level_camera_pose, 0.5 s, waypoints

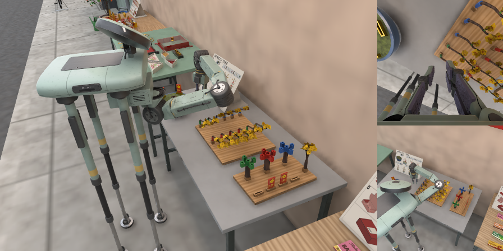R 1 845 1567, -8 99 -7, 81 2 -58, 26. Base. Camera 1070, -5 56 83, 100 8 0
R500711642492599493581502442026 B500500500

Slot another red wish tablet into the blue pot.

R534713602491599493569501428026
